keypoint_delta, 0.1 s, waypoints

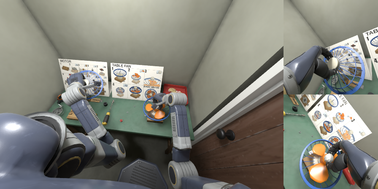R 106 592 377, 0 100 0, -38 0 92, 25, tips 14 26 124, 25 66 125, 5 67 124, -10 40 59, -21 40 53. L -359 450 455, -20 84 50, 42 54 -73, 38, tips 15 -20 124, 23 -73 125, 6 -71 125, -10 -43 56, -22 -42 51. Base. Camera 741, 0 78 63, 100 0 0

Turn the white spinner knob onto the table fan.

R500500500469500514531500486t504524492i498487496m500489496r500501498l500500499 L500499501494494510507511488t505456482i498523493m500521491r500500500l501500500 B500500500
